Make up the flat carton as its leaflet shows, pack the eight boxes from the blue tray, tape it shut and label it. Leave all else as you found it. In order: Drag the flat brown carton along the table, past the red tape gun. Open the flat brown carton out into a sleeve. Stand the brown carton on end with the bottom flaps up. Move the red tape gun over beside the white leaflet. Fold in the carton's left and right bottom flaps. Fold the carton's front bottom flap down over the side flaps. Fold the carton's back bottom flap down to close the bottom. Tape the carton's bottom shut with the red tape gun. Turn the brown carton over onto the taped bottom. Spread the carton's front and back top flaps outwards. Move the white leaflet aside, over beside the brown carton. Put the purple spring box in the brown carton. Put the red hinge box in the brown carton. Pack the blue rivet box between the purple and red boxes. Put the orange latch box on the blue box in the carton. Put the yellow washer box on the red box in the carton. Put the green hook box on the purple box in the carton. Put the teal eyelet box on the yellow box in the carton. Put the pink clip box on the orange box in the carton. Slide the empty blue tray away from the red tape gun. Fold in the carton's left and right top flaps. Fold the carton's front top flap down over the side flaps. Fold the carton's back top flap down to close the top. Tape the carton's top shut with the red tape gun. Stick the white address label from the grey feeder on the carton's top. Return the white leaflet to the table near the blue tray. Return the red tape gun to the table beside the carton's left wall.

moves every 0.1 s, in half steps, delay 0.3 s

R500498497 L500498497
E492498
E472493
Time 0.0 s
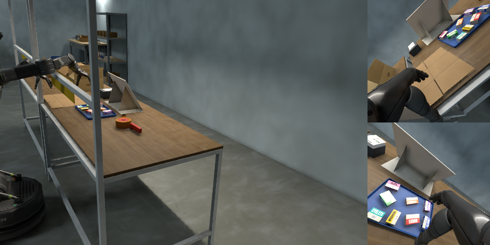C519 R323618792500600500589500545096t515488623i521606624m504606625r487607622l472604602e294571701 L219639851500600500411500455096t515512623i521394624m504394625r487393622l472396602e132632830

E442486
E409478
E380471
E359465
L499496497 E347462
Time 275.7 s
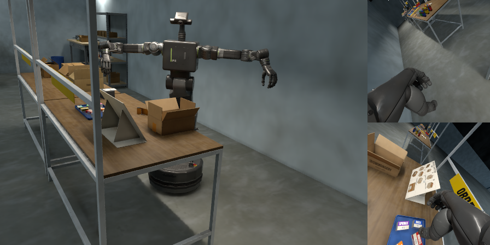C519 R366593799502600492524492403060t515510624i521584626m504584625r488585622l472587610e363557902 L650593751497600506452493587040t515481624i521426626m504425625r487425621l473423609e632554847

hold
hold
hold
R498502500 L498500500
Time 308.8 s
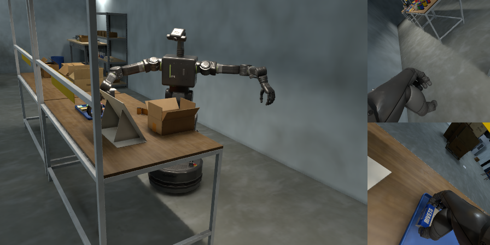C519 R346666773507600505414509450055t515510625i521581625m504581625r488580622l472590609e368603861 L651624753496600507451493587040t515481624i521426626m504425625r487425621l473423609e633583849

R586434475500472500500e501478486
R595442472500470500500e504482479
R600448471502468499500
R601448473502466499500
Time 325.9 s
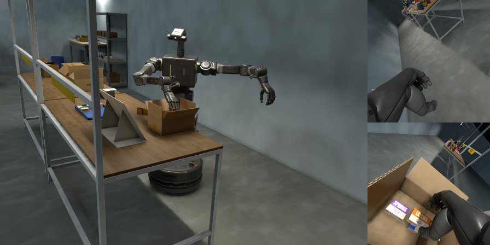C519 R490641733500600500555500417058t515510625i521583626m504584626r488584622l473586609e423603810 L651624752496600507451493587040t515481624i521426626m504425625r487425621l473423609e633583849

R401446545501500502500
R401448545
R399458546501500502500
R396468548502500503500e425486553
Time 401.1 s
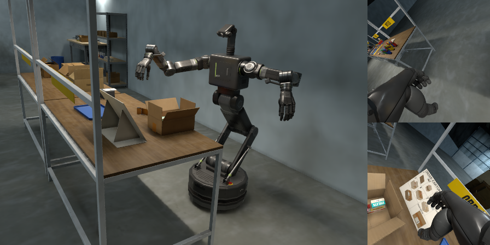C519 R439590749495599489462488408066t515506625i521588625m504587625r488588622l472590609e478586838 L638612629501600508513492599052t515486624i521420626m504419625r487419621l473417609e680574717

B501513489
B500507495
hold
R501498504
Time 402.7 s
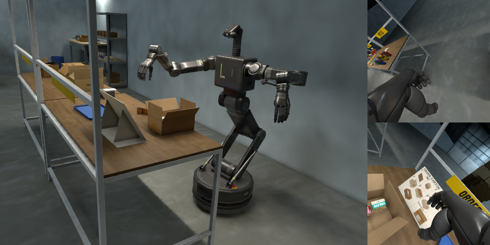C519 R442591751495599489456488411066t515506625i521588625m504587625r488588622l472590609e487586836 L627611622502600506526494596052t515486624i521420626m504419625r487419621l473417609e684568703

R502506501 L436492597499526504500
R501506503503500499500 L435492593499526504500
R501506503 L431490573499526502500
R501506503503500499500 L426490548499524502500
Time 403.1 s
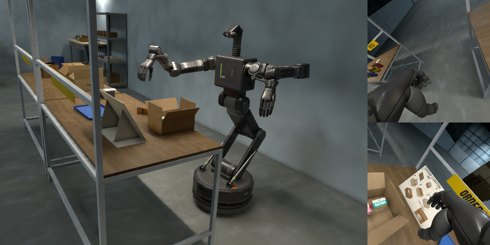C519 R442593751495599491455490411066t515506625i521588625m504587625r488588622l472590609e487586835 L614610642502600504542496590052t515486624i521420626m504419625r487419621l473417609e688559708

R499506502 L420492534499524502500
R500506500 L415492530499524504500
R499506502501500498500 L409492537499526504500
R501506504503500499500 L405490542497526501500e413600456
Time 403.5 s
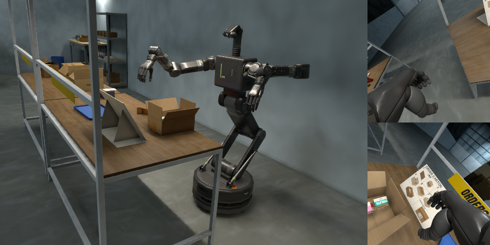C519 R443594751496600493455492411066t515506625i521588625m504587625r488588622l472590609e488587835 L600609656501600503558497582052t515486624i521420626m504419625r487419621l473417609e687562706

R501506504 L401490549497526501500e405580462
R501506504 L399490555497524501500e401564469
R501506503503500499500 L404492560497522501500
R501506503 L405492563497522503500
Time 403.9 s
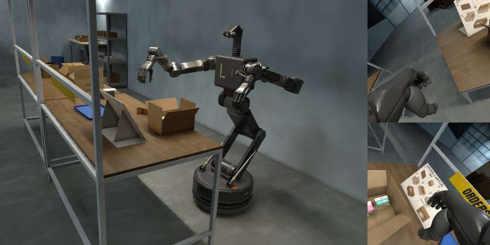C519 R443596751497600494455493411066t515506625i521588625m504587625r488588622l472590609e488587835 L582608663499600502571499570052t515486624i521420626m504419625r487419621l473417609e673583697

R501506503 L408492568497522503500
R501506504501500498500 L414492574499520502500
R501504504503500499500 L433492588499518502500
R501504503 L450492600499516502500
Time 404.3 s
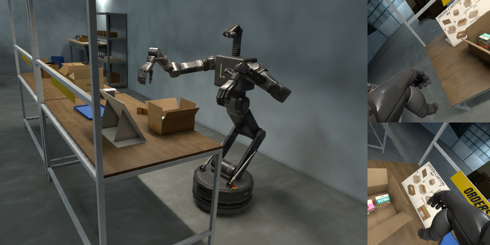C519 R443598751497600496455495411066t515506625i521588625m504587625r488588622l472590609e488587834 L562606674499600500582501558052t515486624i521420626m504419625r487419621l473417609e653593692

R504504501503500499500 L468494609497516501500
R504506501 L480494611497516501500
R503506503 L490494614499516502500
R501506503503500499500 L495494616499516502500
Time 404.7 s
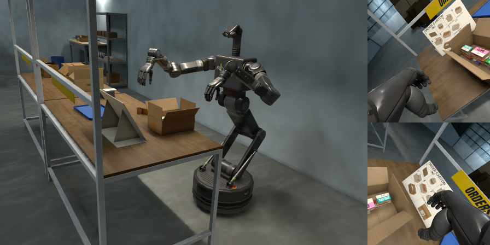C519 R443599751498600497455496411066t515506625i521588625m504587625r488588622l472590609e488587834 L548605690497600500588502547052t515486624i521420626m504419625r487419621l473417609e638597691

R501506503 L502494616499518502500
R502504501 L509494614499518502500e452500506
R504506501 L516494612499518502500e458480500
R504504501503500499500 L522494605500516500500e464468495
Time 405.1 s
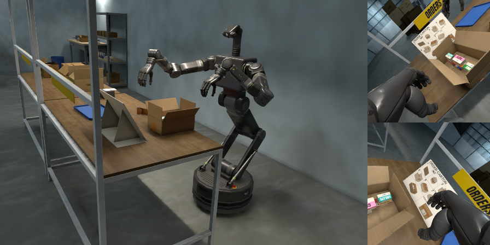C519 R443601751499600498455498411066t515506625i521588625m504587625r488588622l472590609e488588834 L545604713496600499593504537052t515486624i521420626m504419625r487419621l473417609e628600692

L517496568500510500500e476474497
R502498501 L508498528
L503500503
hold
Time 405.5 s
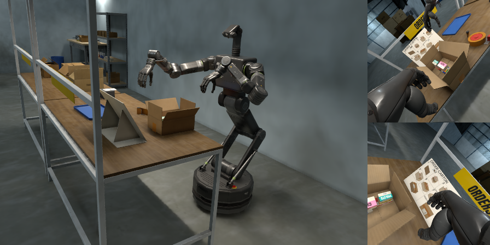C519 R443602751500600499455499411066t515506625i521588625m504587625r488588622l472590609e488588833 L547604735495600498597505525052t515486624i521420626m504419625r487419621l473417609e619597692

hold
hold
hold
hold
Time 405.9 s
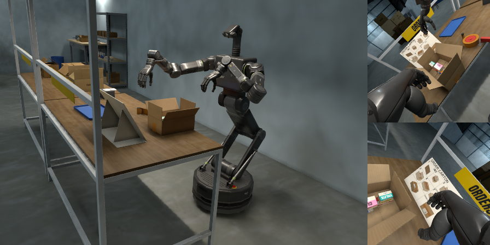C519 R443603751500600500455500411066t515506625i521588625m504587625r488588622l472590609e488588833 L548604738495600498597505524052t515486624i521420626m504419625r487419621l473417609e618595692

R503496503 L503498503
hold
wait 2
E503500
E519504
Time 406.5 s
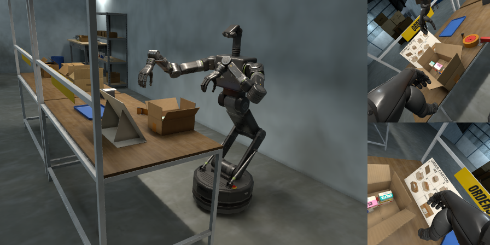C519 R444602751500600500455500411066t515506625i521588625m504587625r488588622l472590609e488588833 L548604738495600499597505524052t515486624i521420626m504419625r487419621l473417609e618595692

L502498501 E546509
E571513
R502498501 E579514
E563511
hold
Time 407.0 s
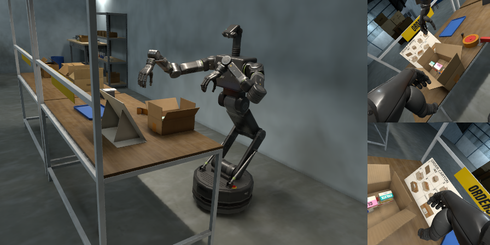C519 R444602751500600500455500411066t515506625i521588625m504587625r488588622l472590609e488588833 L548604738495600499597505524052t515486624i521420626m504419625r487419621l473417609e618595692

hold
hold
hold
hold
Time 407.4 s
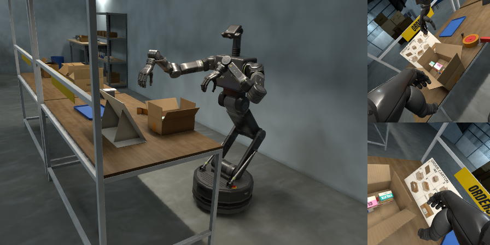C519 R444602751500600500455500411066t515506625i521588625m504587625r488588622l472590609e488588833 L548604738495600499597505524052t515486624i521420626m504419625r487419621l473417609e618595692

hold
R502498497 L496500505
R512508472 L468508518
R522518443 L437516537
R530526427 L420522549
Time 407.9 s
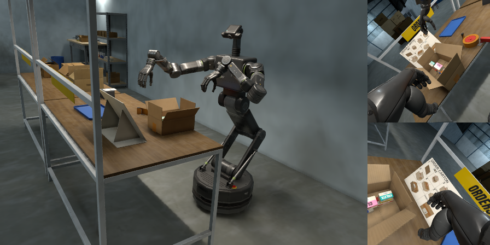C519 R444602751500600500455500411066t515506625i521588625m504587625r488588622l472590609e488588833 L548604738495600499597505524052t515486624i521420626m504419625r487419621l473417609e618595692

R530526424 L424524557
R531526425 L445524569
R532524424499500502500 L468526582e433500536
R533522426 L490528587e444488529
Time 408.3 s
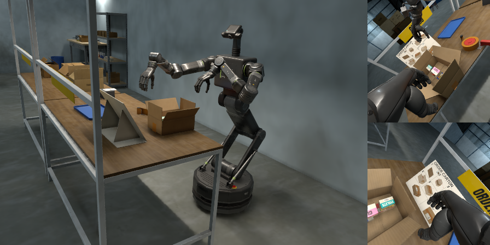C519 R448606740501600500455501410066t515506625i521588625m504587625r488588622l472590609e491588826 L536607746495600499597505524052t515486624i521420626m504419625r487419621l473417609e606597696

R532526431 L501532580e454482522
R525550459 L500552548e483496509
R520570491 L490570513e512516497
R522576515 L480574489
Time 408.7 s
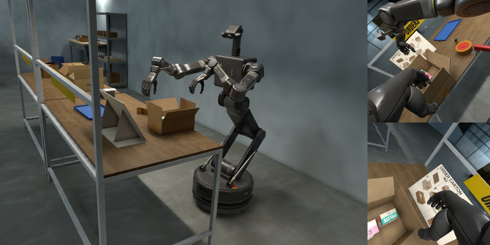C519 R453612724500600500455500410066t515506625i521588625m504587625r488588622l472590609e497586814 L529613761495600498597505524052t515486624i521420626m504419625r487419621l473417609e592597703

R529560521 L474562482
R540538529 L463536476
R550518534 L455516470e507514501
R551512535 L452512467
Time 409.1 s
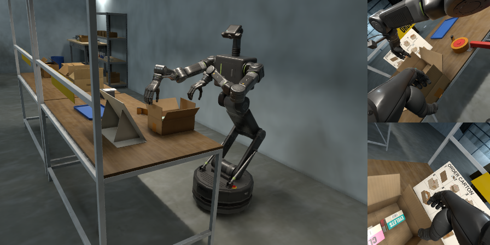C519 R458625722500600500455500410066t515506625i521588625m504587625r488588622l472590609e499593813 L527627764495600498597505524052t515486624i521420626m504419625r487419621l473417609e591599705

R552518534i500498500 L452518467
R548530530i500495500e499534540 L455528470r500497500
R543540526 L460538473r500496500
R538550523i501493501 L469548478
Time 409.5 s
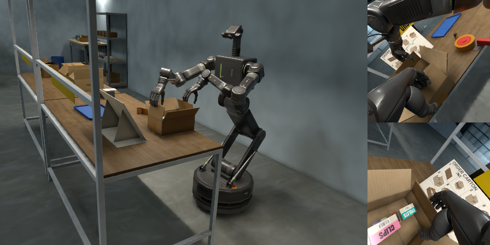C519 R467630728499600499455499411068t515506625i520592625m504587625r488588622l472590609e498603822 L518631758495600498597505524052t515486624i521420626m504420625r487422621l473417609e593603705

R529554518 L475556483r500496501
R520556513i502495501 L483562489m501499501r500496501
R514550508 L491562495m501498501
R508534503 L498542499r501500500
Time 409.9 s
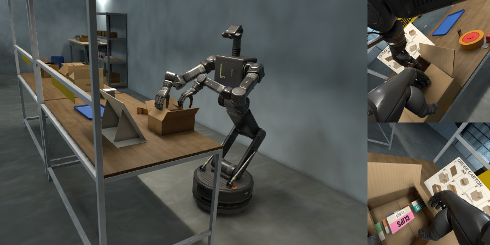C519 R475637733499600499455499411066t515506625i520588625m504587625r488588622l472590609e498610829 L510639753495600498597506524051t515486624i521420626m504420625r487420621l473417609e594605706

Lr500502500
R502504501 Li500498500m499500500
Li500497500
Lt500499500
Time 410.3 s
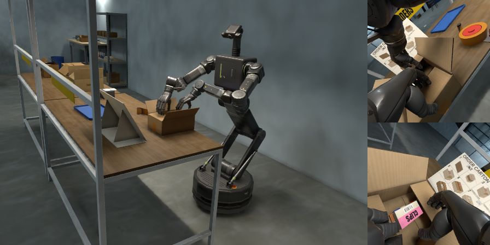C519 R477645734500600499455499411066t515506625i521586626m504587625r488588622l472590609e500615832 L508648751494600498597506524052t515487624i521422625m505419625r488417622l473417609e595610707

R498478499i500498500 L503492502t500505500i500491500m500495500r500495500l500495500
R492434497 L505472504t500512500i500485500m500490500r500489500l500490499
R484400500500492500500 L506454505t500518500i499478499m500485500r500484500l500487497
R476396514496482502500i500499499 L508446506t500518500i500482499m500479500r500486499l500487495e489472491
R466410530492472501500 L506448505t500516497i500487497m501474497r500486499l500490495e489470491
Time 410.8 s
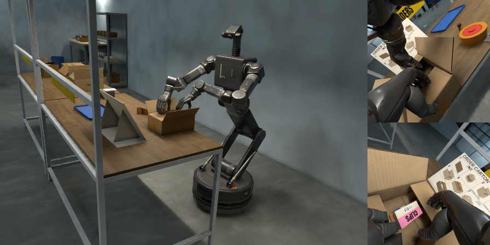C519 R477643734500600499455499411066t515506625i522586626m504588625r488588622l472590609e500615832 L508648751495600498597506524058t515489624i521416625m504417625r487416622l472414609e595610707

R462428539489466501500i500502500 L503448502t500515494i500489495m501472492r500482495l499485491
R461442543488464503500 L497452495501496498500t500515493i500487492m501473486r500480492l499484489
R461452546488464503500i499502500 L487456484501490498500t501518490i500483489m500482486r500482490l498483486
R462460549489462501500 L480466474501486498500t499518487i500483487m500491489r500484489l498485485
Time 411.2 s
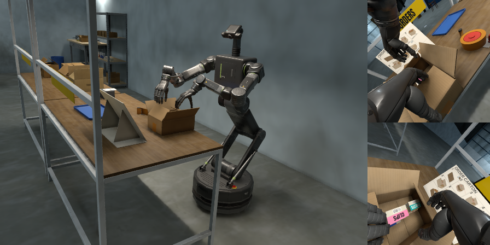C519 R471624737499600496468496405065t515506625i522585625m504588625r488588622l472590609e495607832 L509638752495600498597506524096t515511623i521394624m504391624r487397621l473398604e594605706

R463474553489462501500 L475476467501486498500t498513489m499498495r500491492
R465492557492462501500 L471486462501484498500t500506493r500493493l499496495
R466508562492462501500 L469490462500484497500l499499498
R467518568493460499500 L469492462500482497500r500497498
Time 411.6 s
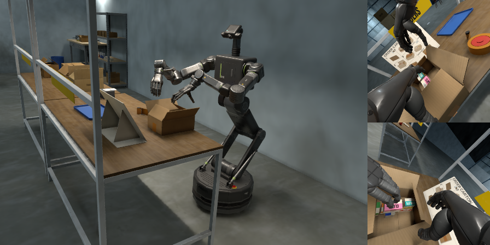C519 R463615746500599487494487401066t515506625i521587625m504588625r488588622l472590609e491603840 L506630748496600499595504530096t515533610i521374610m505369609r487374609l470378587e591601706

R468526569491460498500 L470492464501484498500
R467530571492460497500 L470492461501484498500
R467532571494462498500 L470492461501484498500
R467530571494462498500 L470492461500482500500e480482509
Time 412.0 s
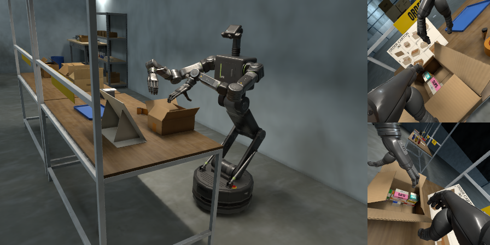C519 R456617759505598482520481404066t515506625i521587625m504588625r488588622l472590609e490602846 L499629741498600499591502541096t515536606i521371607m504369608r487369604l469376583e587598707

R467530571493462499500 L470492461500482500500
R478522554494468501500 L478492470500486500500
R490510528
L501498496
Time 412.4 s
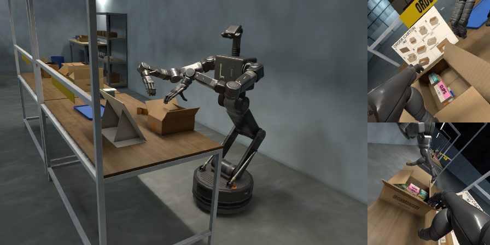C519 R449624773512597479544475414066t515506625i521587625m504588625r488588622l472590609e489600848 L492627733499600500586500552096t515536606i521371607m504369608r487369604l469375583e584596709

hold
hold
R503498500500500500500
hold
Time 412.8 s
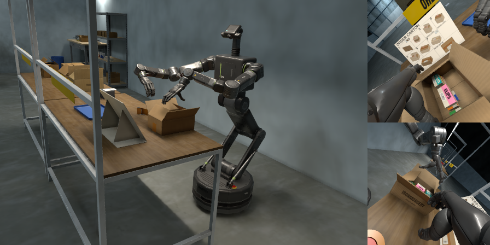C519 R446626779514597478554474420066t515506625i521587625m504588625r488588622l472590609e488597846 L490627730500600500583500555096t515536606i521371607m504369608r487369604l469375583e582594710

R507504495 L502516501
R512512489 L503546500
R516522482 L503566500
R516524480 L502564497
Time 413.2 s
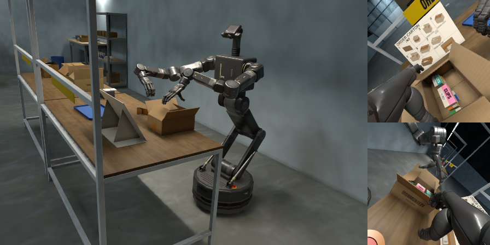C519 R446626779514597478553474420066t515506625i521587625m504588625r488588622l472590609e488597846 L490627730500600500583500555096t515536606i521371607m504369608r487369604l469375583e582594710

R516524480 L501556498500500500500
R516524480 L503554500
R518524481 L504554501
R518524481 L504556501e505520507
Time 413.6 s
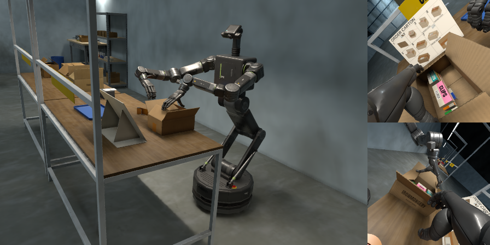C519 R449631775514597478554474420066t515506625i521587625m504588625r488588622l472590609e489599845 L490639730500600500583500555096t515536606i521370607m504369608r487369604l469375583e583600711

R520512475 L503544500m501501501
R524490463 L504528498m501502501
R532474454 L504514498t500499501m501502502
R535472449502500501500
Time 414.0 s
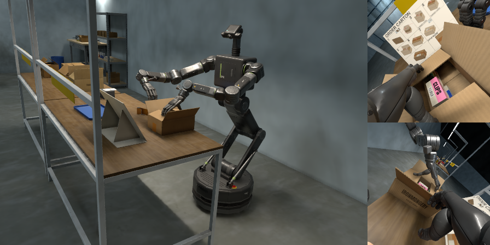C519 R451636771514597478553474420066t515506625i521587625m504588625r488588622l472590609e490603843 L490649730499600500583501555096t515537605i521370607m503368607r487369604l469375583e584605713

R538480446503500502500 Lm501503502
R539488444505500504500m499502500e503496477
R539500444508500506500 Lt500499502m501503503
R535514449511500509500
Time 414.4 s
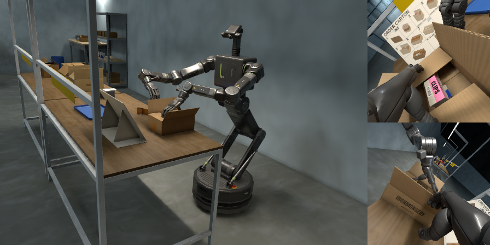C519 R457633763514597479553475419065t515506625i521587625m504586625r488588622l472590609e491603840 L490651730499600499583501555096t515537605i521370607m504369607r487369604l469375583e585605713

R533528452514500508500m499504501
R528542458515500510500 Lm501504503
R522552469515500510500
R516558480514500508500m500503500
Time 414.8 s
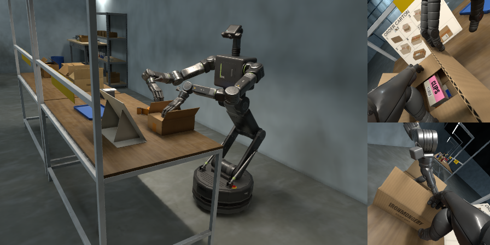C519 R464634752510598485554482418065t515506625i521587625m504586625r488588622l472590609e493603835 L490651730499600499583501555096t515536607i521370607m504368607r487369604l469375583e585605713

R510550490512500507500 Lt499499500
R504532498 Lm500505503
R502514501m501501501
Rm501500501 Lm500505503
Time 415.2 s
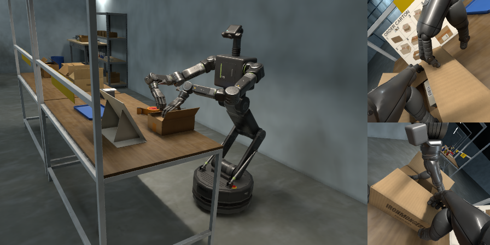C519 R468642746504600493555492417067t515506625i521587625m503589625r488588622l472590609e495604828 L490651730499600499583501555096t516536607i521370607m504368608r487369604l469375583e584605713

hold
L506500499t500497503i500503502m500506504r500503503l501502503
L506462499t500491508i500508507m500510508r500509507l502506508
L503418500t500488510i500511509m500513510r500512510l503509510
L501384498t500489508i500511509m500512509r500512509l502508509
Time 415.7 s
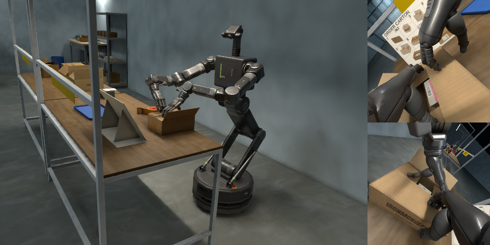C519 R468644746503600495555494417066t515506625i521587625m504588625r488588622l472590609e496605827 L490651730499600499583502555096t515537606i521370607m504369608r487369604l469375583e584605713

Rm500500501 L504380501500502500500t500492505i500512508m500512508r500512508l501510509e486440486
L512400497500514500500i500512508m500512508r500512507l500511509
L519428492500526500500t500497502i500512507m500512506r500512505l500511508
L528458487501534498500t500497502i500513505m500512503r500511503l500510506
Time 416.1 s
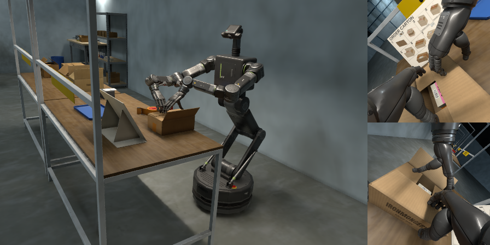C519 R468644746503600495556494417066t515506625i521587625m504588625r488588622l472590609e496605828 L490638730500600500583500555096t515526615i521381616m504381617r487380614l472383593e583600711

L531476486500538500500t500495503i500513503m500512501r500510501l501510506
L531488486500538500500t500492504i500509501m500512500r500511501
L530490488500538500500t500491504i500510500m500512500r500513500l500503502
Rm500500501 L530490488500540500500t500489504i500510500m500512500r500512500l500502501
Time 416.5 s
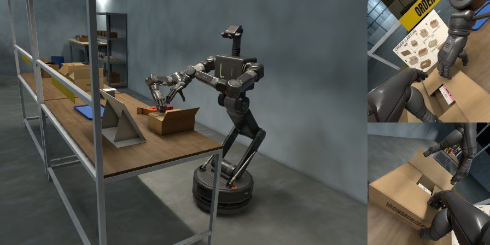C519 R468644746503600494555494417066t515506625i521587625m504588625r488588622l472590609e496605828 L493623728500600500591500542096t515520619i521396625m504396625r487395621l472397603e586593706

L531490486500540500500t500489502i500510500m500512500r500512500l500507503
L531490486500540500500i500510500m500505500r500505500l500511503
L531490486500540500500t500490500i500503500m500505500r500505500l500511502
L530490488501538498500t500489500i500504500r500503500l500505500
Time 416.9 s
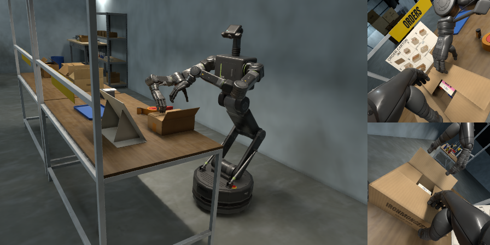C519 R468644746503600495555494417066t515506625i521587625m504588625r488588622l472590609e496605828 L499621726500600499599500516085t515510623i521410626m504411625r487411621l472403606e594593701

Rm500500501 L528490487501538498500t500489500l500503500
L530490488500540500500t500489500
L530490488500540500500t500491500i500506499m500503499
L531490486500540500500t500499500i500500499m499500500
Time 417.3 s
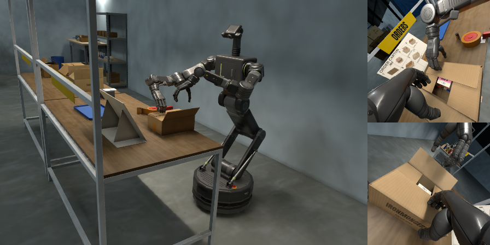C519 R468644746503600495555494417066t515506625i521587625m504587625r488588622l472590609e496605828 L505619723500600499599500489064t515497625i521418626m504419625r487418622l473416609e600592697

L530490488500540500500t500498500i500501500m500501500
L530490488500540500500t500500499i500497500m500499500e511492493
L530490488500540500500t500499500m500499500
Rm501500500 L530490488500540500500
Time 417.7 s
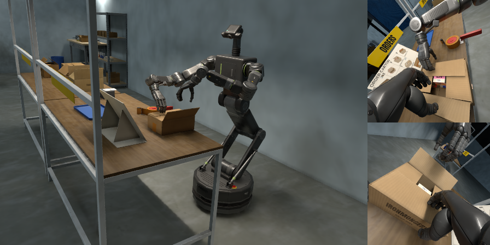C519 R468644746503600495556494417066t515506625i521587625m504587626r488588622l472590609e496605828 L511617720500600500592500462050t515487625i521423625m504421625r487419622l473417609e605592695

L530490488500540500500
L530490488501540498500
L530494488500538500500
L523518493498532499500
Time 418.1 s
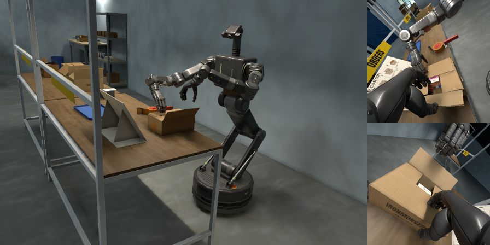C519 R468644746503600495555494417066t515506625i521587625m504587626r488588622l472590609e496605828 L517615718499600500578500438052t515487624i521420625m504420625r487419622l473417609e607591694

L517546495498524499500
L506570505
L496576515500504500500
L485562529
